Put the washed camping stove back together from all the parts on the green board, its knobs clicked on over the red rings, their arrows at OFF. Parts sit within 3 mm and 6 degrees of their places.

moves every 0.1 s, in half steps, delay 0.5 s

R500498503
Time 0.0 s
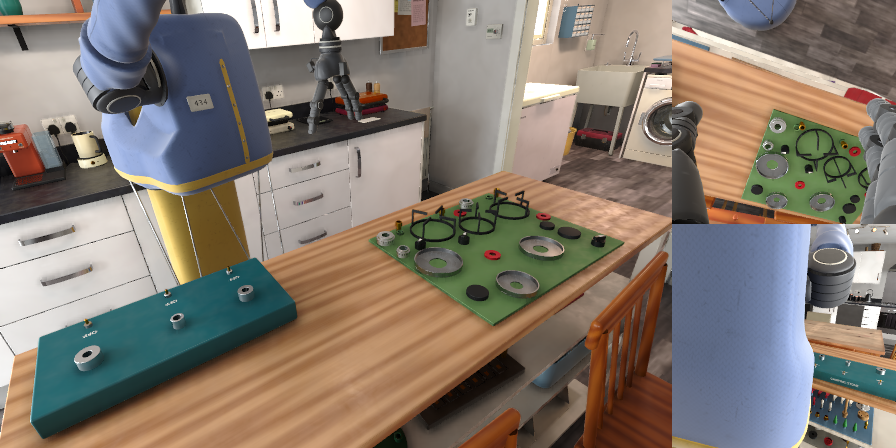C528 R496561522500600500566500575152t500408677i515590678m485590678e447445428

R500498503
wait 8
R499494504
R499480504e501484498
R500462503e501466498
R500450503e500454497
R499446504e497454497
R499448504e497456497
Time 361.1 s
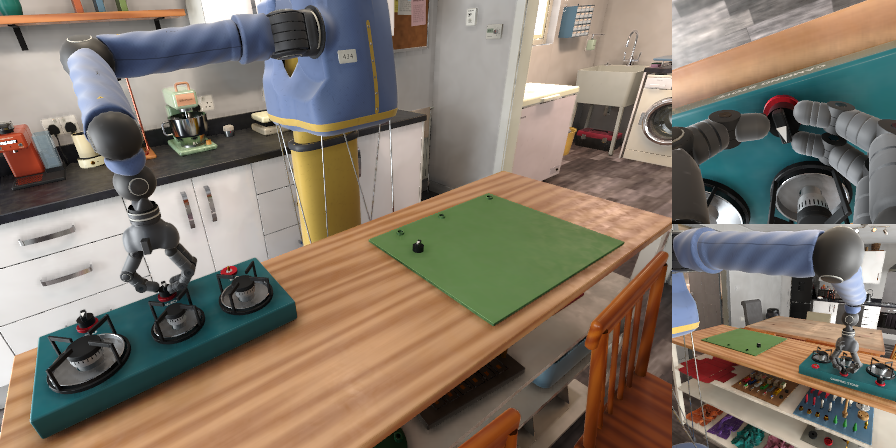C528 R395629422496600498598504521019t500476659i515517660m485518660e343510511

Rm500494497
Rt500507496
hold
R501496503
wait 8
R501494503t500503499i500497499m500497499
R501492503t500499500i500501500m500501500
R501490503t500498500i500502500m500502500
Rt500497500i500503500m500503500
Rt500495500i500504500m500504500
Rt500492499i500511499m500510499
Rt500492500i500514499m500512499
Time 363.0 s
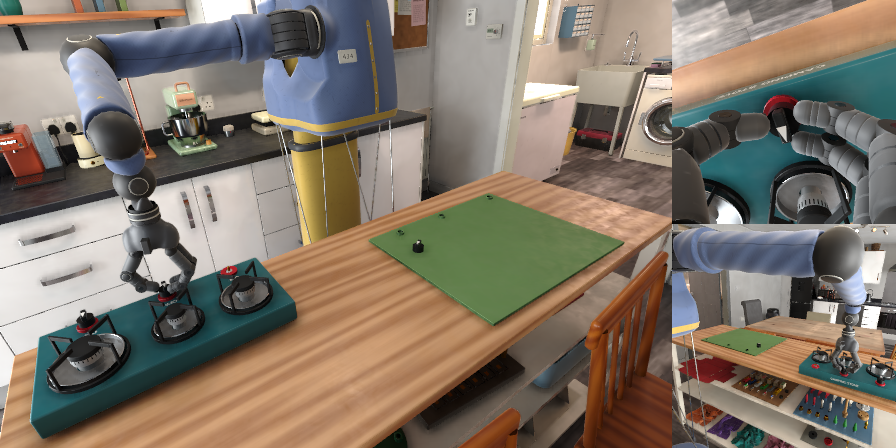C528 R395629422496600498598504521019t500476660i515517660m485518661e343510511

R501498503t500495500i500510500
Rt500498500i500505500m500505500
hold
hold
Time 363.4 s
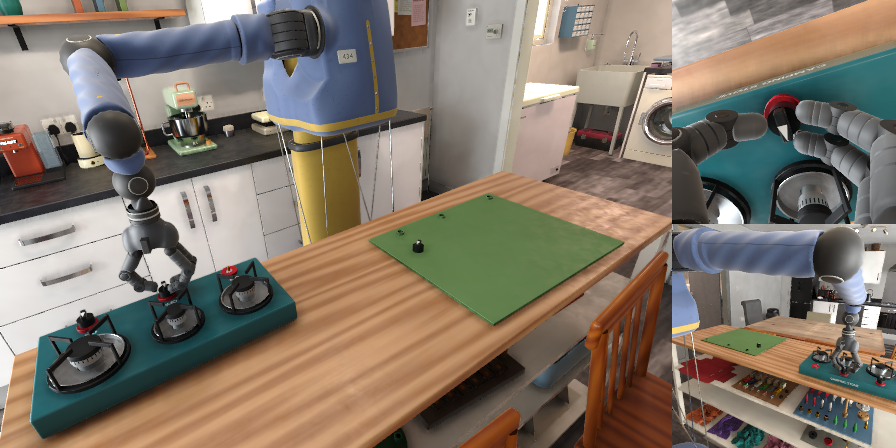C528 R395629422496600498598504522025t500473660i515520661m485521661e342510511

R500494504
R501492503
R501494503
hold
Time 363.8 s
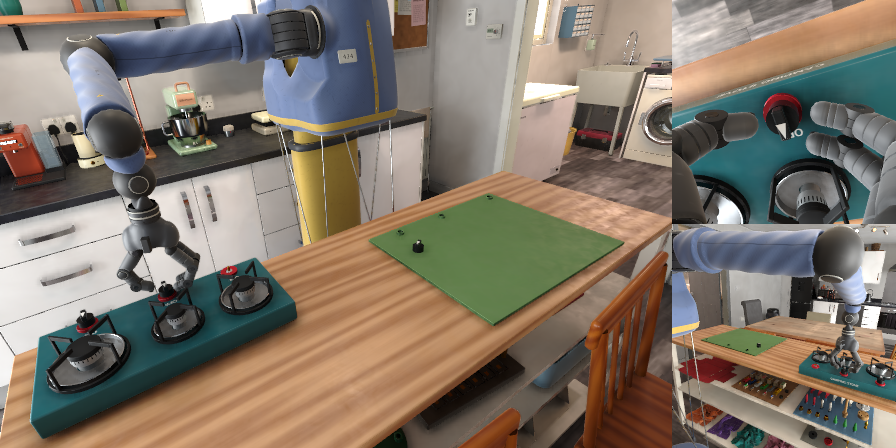C528 R395628422496600498598504521044t500466659i515532660m485532660e343510511

hold
R501494503
R503480504501500498500
R509464509502500496500
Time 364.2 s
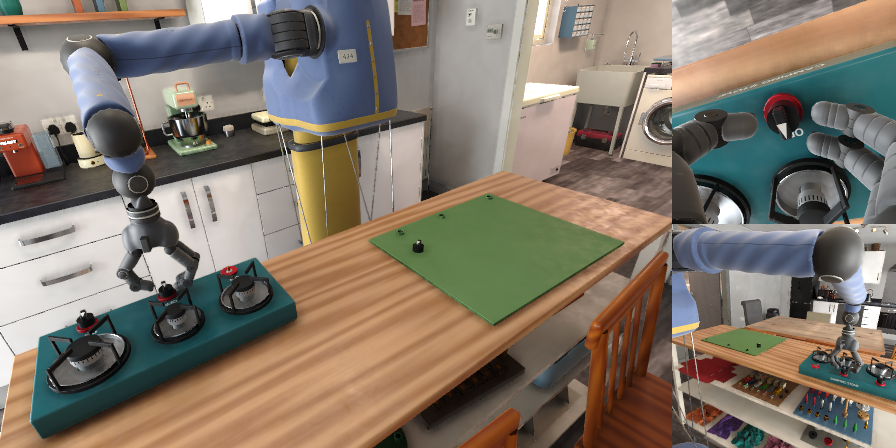C528 R395628422496600498598504521044t500465659i515533660m485532660e342510511

R535460525502500496500
R562464542502502496500
R583474554504506497500
R592484558504510497500
R598490559501512498500
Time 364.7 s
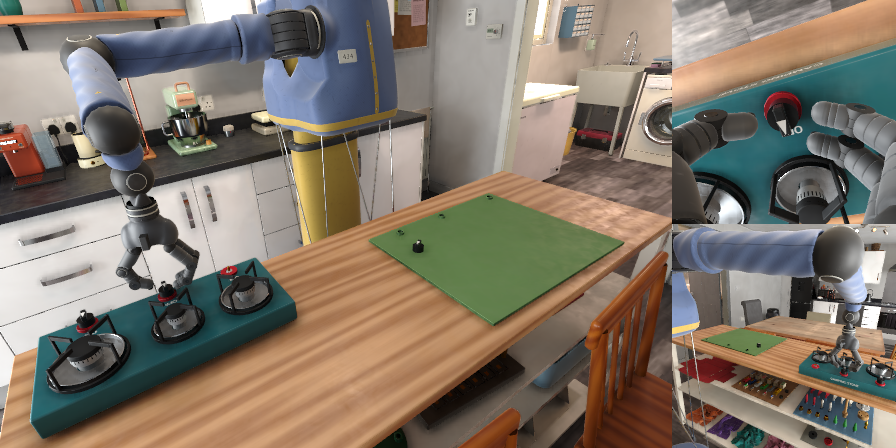C528 R395625422497600498598503521044t500466659i515533660m485532660e342510512

R599492557501514498500
R599494557503514499500
R602496556503514499500
R603498553501514498500
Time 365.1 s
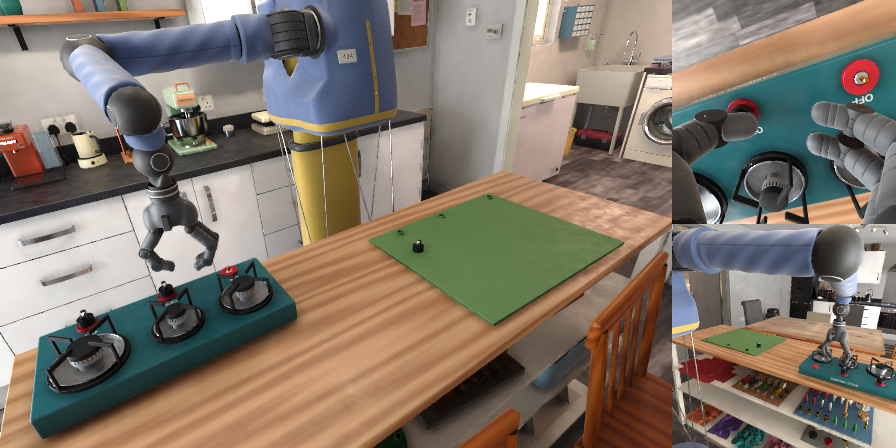C528 R409620431499600499598501519044t500466659i515533660m485532660e342509512

R603498548501514498500
R604496546501516498500
R604496546501516498500
R605496544500514500500
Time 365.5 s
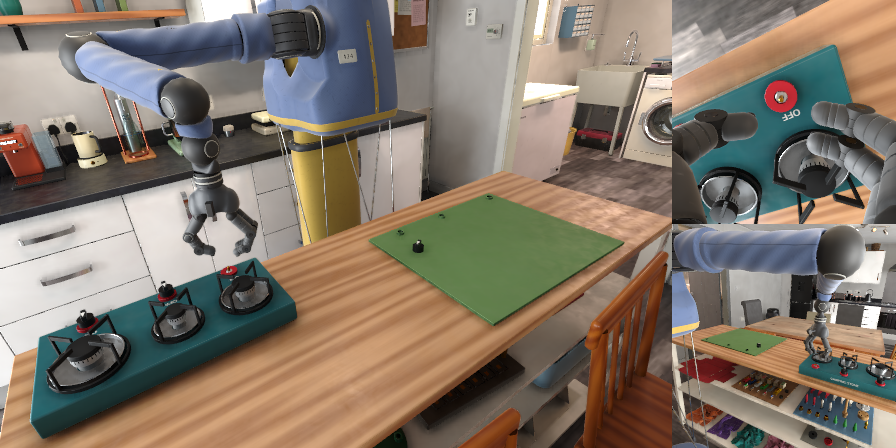C528 R429619442499600500600501509044t500466659i515533660m485532660e345508506

R605498540500514500500
R607496536501514498500
R607496536501514498500
R607498535500514500500
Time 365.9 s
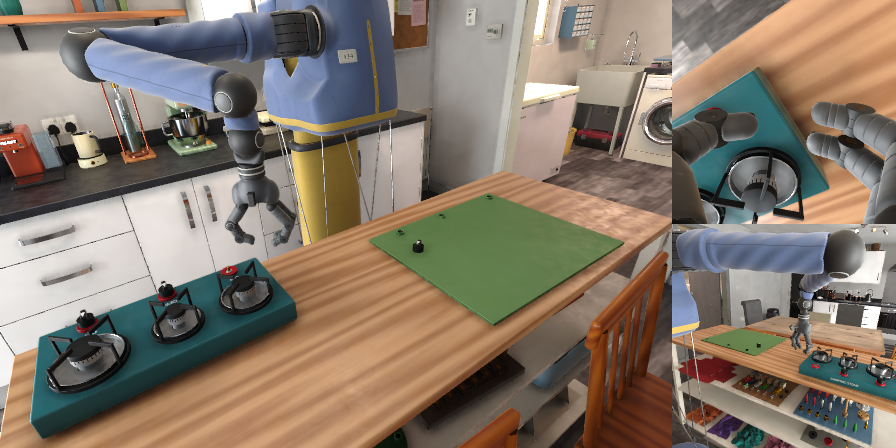C528 R452619452500600499600500497044t500466659i515533660m485532660e355506494

R609498531500514500500
R610496529501514498500
R611496527501516498500
R610496525501516498500
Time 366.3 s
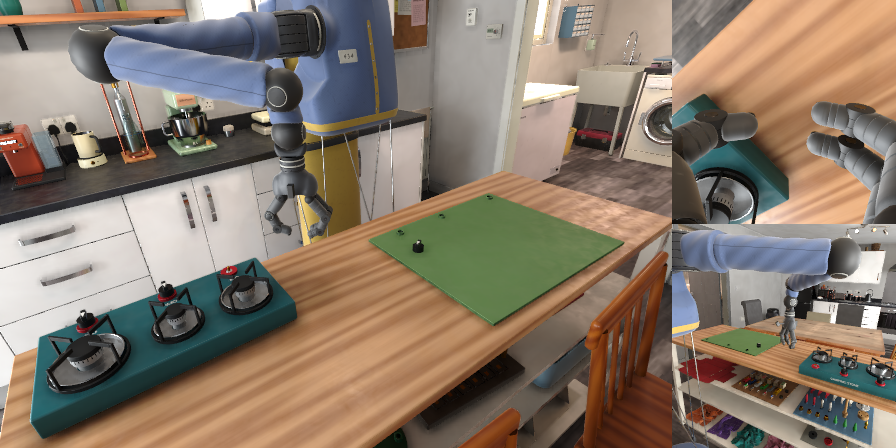C528 R474619460500600499599500486044t500466659i515533660m485532660e370506479

R611498523500514500500
R610502520500514500500
R611504518498514499500
R611510518498514499500
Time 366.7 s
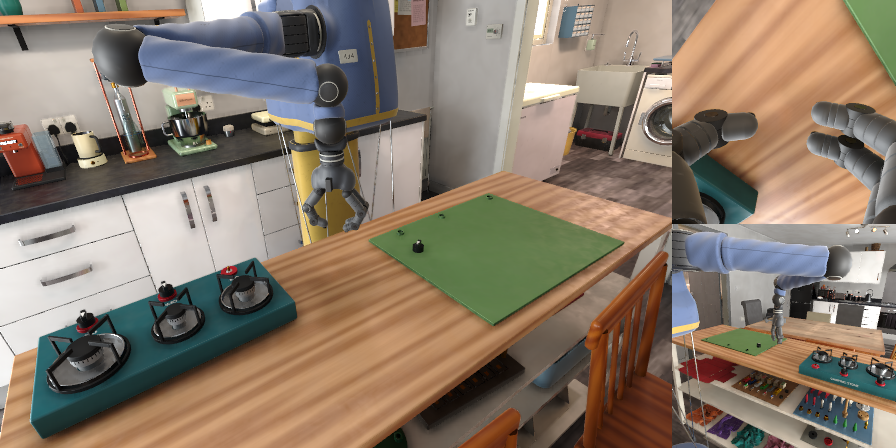C528 R497619467500600500597500476044t500466659i515533660m485532660e391508464

R609518518499514497500
R602532512499512497500
R592546512498508499500
R565554508500504500500e599430486
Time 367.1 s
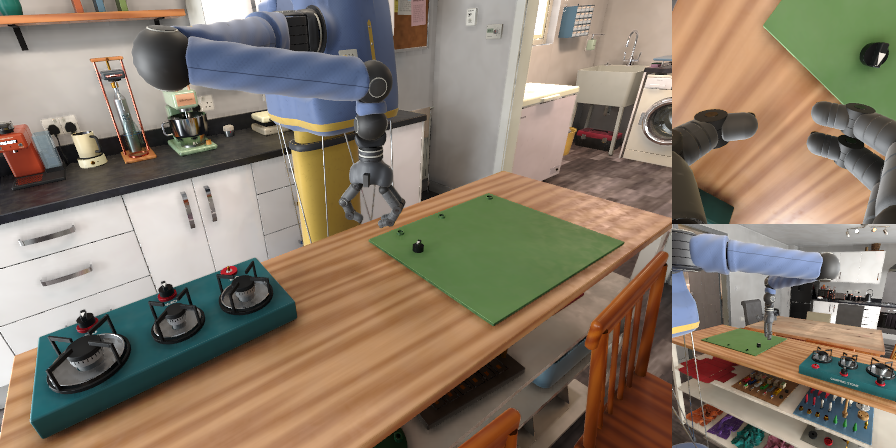C528 R521619471499600500594501465044t500466659i515533660m485532660e417510453

R537554506
R515542500499502497500
R504528502
R495512502
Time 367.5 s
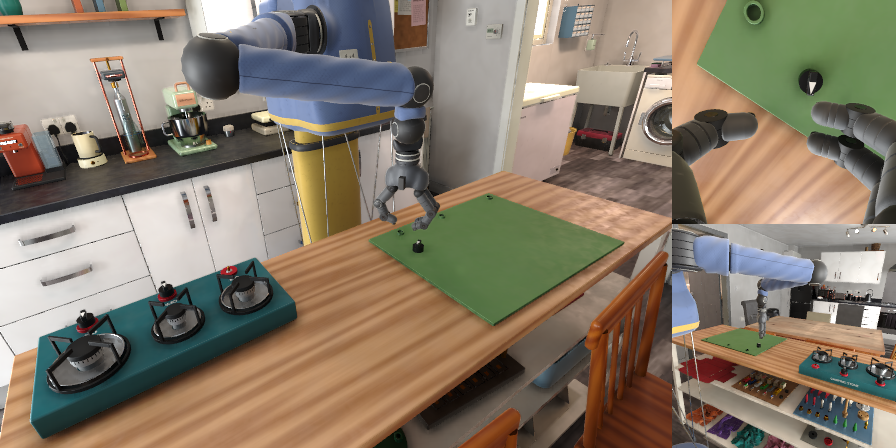C528 R544625474500600500590500456044t500466659i515533660m485532660e441515447

hold
hold
hold
R504504506t500502500i500496500m500496500
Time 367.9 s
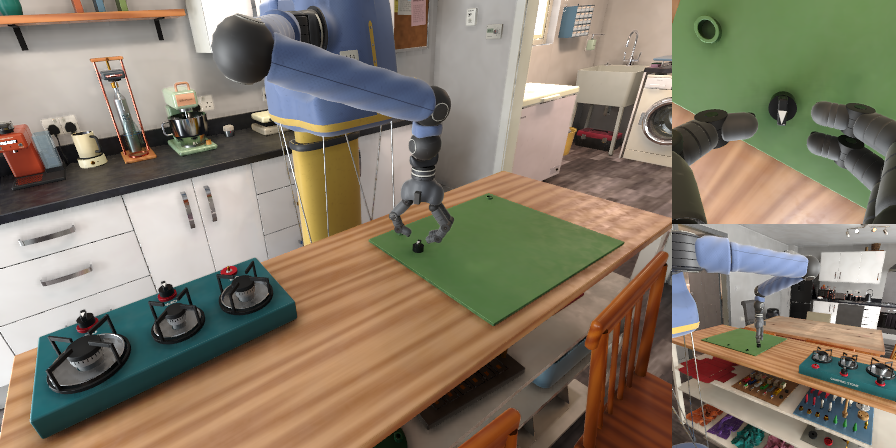C528 R551636475499600500589501454044t500466659i515533660m485532660e457508445

R506512507t500503500i500495500m500495500
R504520506i500495500m500495500
R500522504t500506500i500495500m500495500
R498518504i500495500m500495500
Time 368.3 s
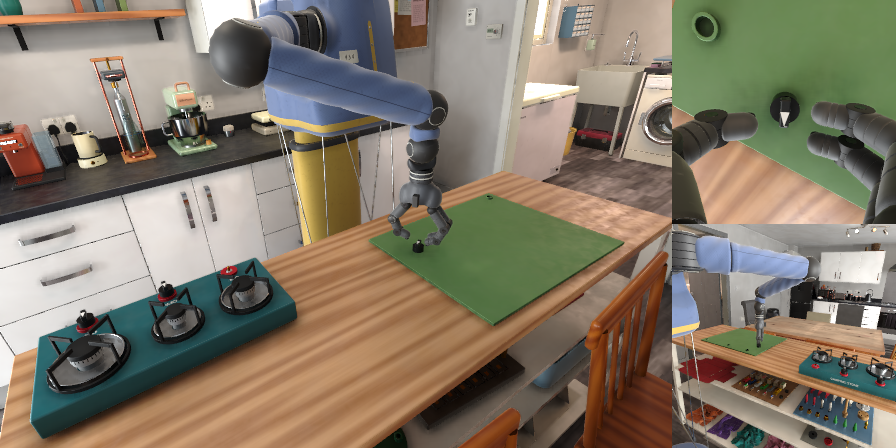C528 R551637475500600500589500455044t500466659i515533660m485532660e456510445

R498510504i500495500m500495500
R501502503t500503500i500495500m500495500
Rt500503500i500495500m500495500
Rt500504500i500495500m500495500
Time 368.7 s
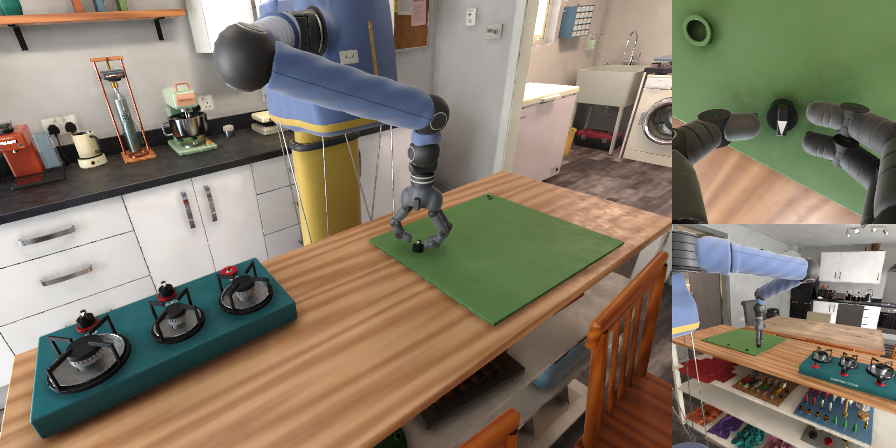C528 R552640475500600500589500455037t500468659i515528660m485528660e457512445

Rt500504499i500495500m500495500
Rt500504499i500495500m500495500
Rt500501499i500499499m500499499
Rt500503498i500498498m500497498
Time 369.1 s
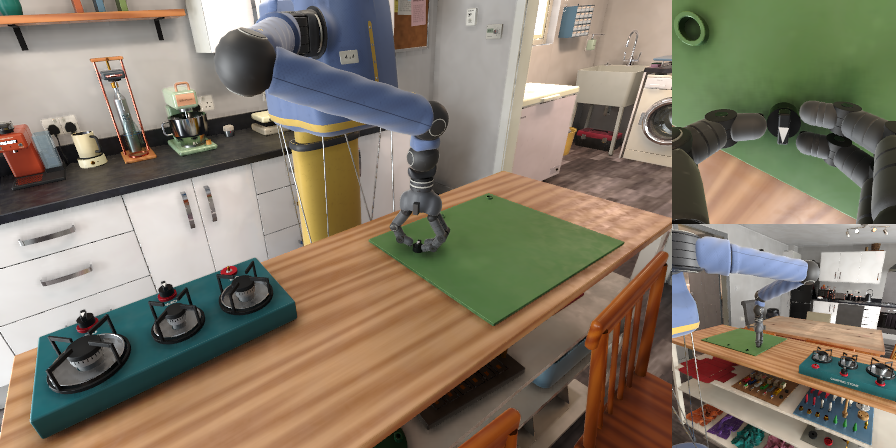C528 R552643475500600500589500455024t500474659i515521660m485521660e458514445

Rt500505497i500496497m500496497
Rt500506497i500495497m500495497
Rt500507497i500494497m500494497
R501494503
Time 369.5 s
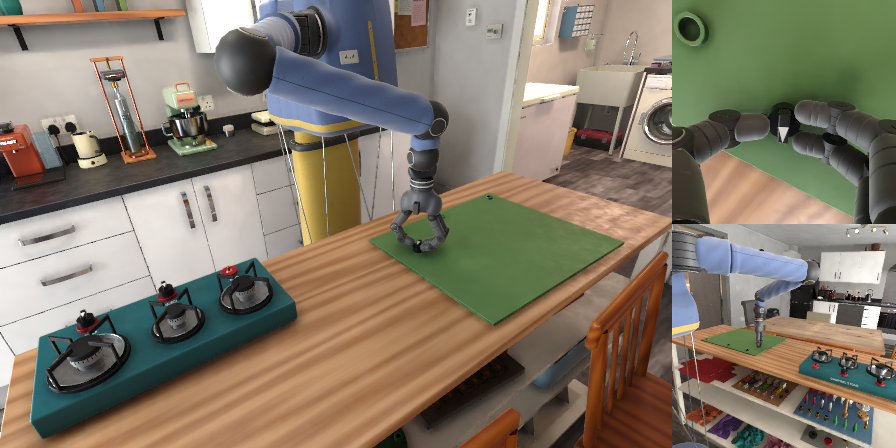C528 R552642475500600500589500455020t500476659i515518661m485519661e457514445

R501480503e500484500
R498464504
R489442504500498500500
R473428505500496500500
R448422502500490500500
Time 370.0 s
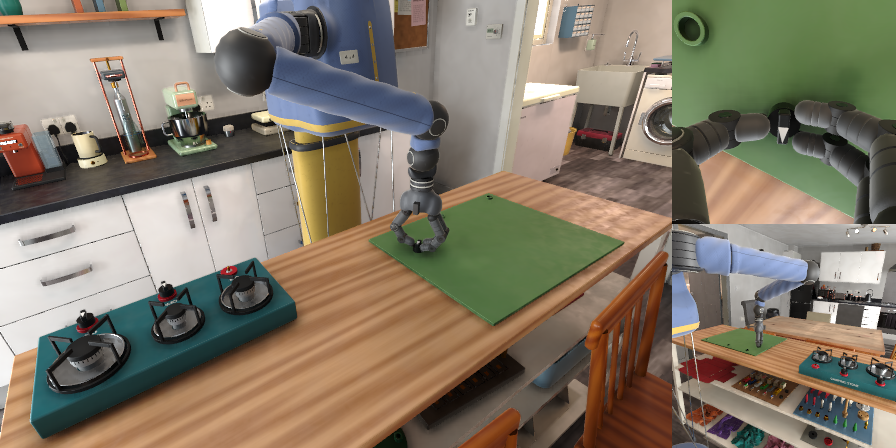C528 R552643475500600500589500455020t500476659i515518660m485519660e458514445

R423434504501482503500e417458508
R411448503501476503500e404466513
R402462501501474503500e397472518
R396476500501474503500e399458523
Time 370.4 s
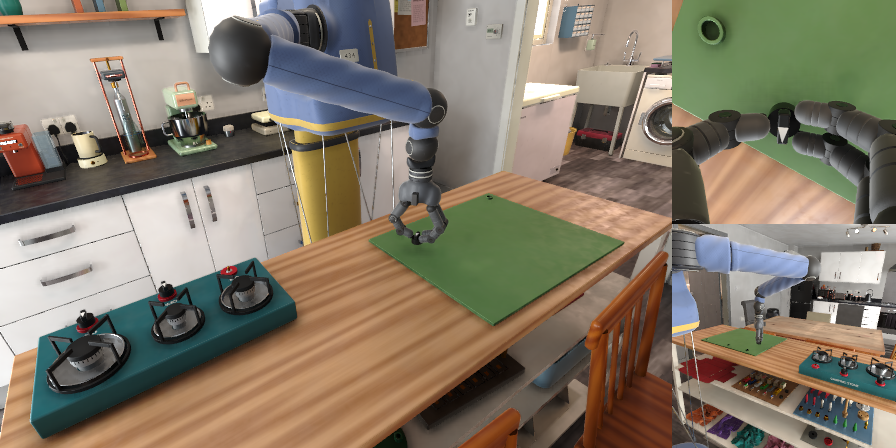C528 R550634475500600500590500455020t500476659i515518660m485519660e456509445

R395484498501474503500e399460528
R396490496501472503500e394486534
R395494493501472503500e387502540
R394496490499474502500e383510547
